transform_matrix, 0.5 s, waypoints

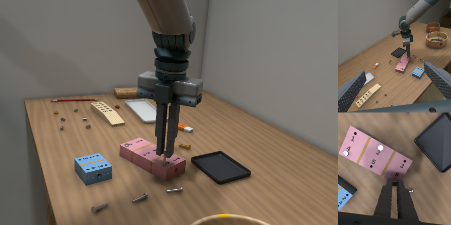R 611 -581 72, 0 0 -100, 0 -100 0, 11. L 602 -125 414, 20 -86 -47, -98 -19 -7, 128. Camera 11 -798 392, 89 32 -34, 36 -93 7
right matrix: 1.000 -0.001 -0.003 0.611 -0.001 -1.000 -0.002 -0.581 -0.003 0.002 -1.000 0.072; gripper: 0.011
left matrix: 0.028 -0.980 0.199 0.602 -0.474 -0.188 -0.860 -0.125 0.880 -0.071 -0.469 0.414; gripper: 0.128

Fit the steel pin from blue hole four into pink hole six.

right matrix: 1.000 0.000 0.000 0.610 0.000 -1.000 0.001 -0.581 0.000 -0.001 -1.000 0.064; gripper: 0.000
left matrix: 0.027 -0.980 0.199 0.602 -0.473 -0.188 -0.861 -0.125 0.881 -0.071 -0.468 0.414
